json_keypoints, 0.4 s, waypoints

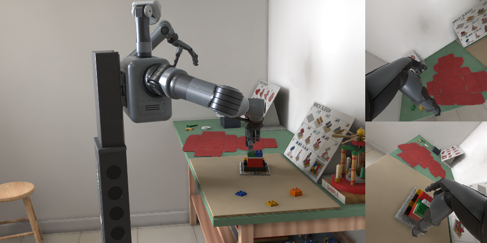R 471 -107 125, -1 1 -100, 38 93 1, 70, tips 17 -12 122, 29 105 124, 6 44 80, -13 40 66. L 363 486 447, 0 0 -100, -100 0 0, 96, tips 17 13 122, 29 -106 123, 6 -107 125, -18 -107 121. Base. Camera -284 -1769 629, 26 94 -21, 96 -27 -3
{"right": {"points": [471.7, -108.4, 244.6, 454.2, -148.7, 124.2, 487.9, -65.4, 125.0], "thumb": [16.6, -11.9, 122.2], "index": [28.9, 104.8, 123.9], "middle": [5.6, 44.2, 80.0], "ring": [-13.1, 40.3, 66.5]}, "left": {"points": [363.1, 486.0, 567.3, 305.1, 485.9, 447.3, 421.1, 485.9, 447.3], "thumb": [16.9, 12.7, 121.9], "index": [29.1, -106.0, 123.5], "middle": [5.6, -107.0, 124.6], "ring": [-18.0, -107.0, 121.0]}, "base": [0.0, 0.0, 0.000]}

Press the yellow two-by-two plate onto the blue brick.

{"right": {"points": [473.1, -114.5, 244.5, 454.8, -155.4, 124.2, 489.1, -71.1, 124.8], "thumb": [16.7, -12.0, 122.5], "index": [28.8, 104.9, 124.0], "middle": [5.6, 43.8, 75.5], "ring": [-13.3, 40.1, 66.3]}, "left": {"points": [363.1, 486.4, 567.5, 305.2, 486.3, 447.5, 421.2, 486.2, 447.6]}}
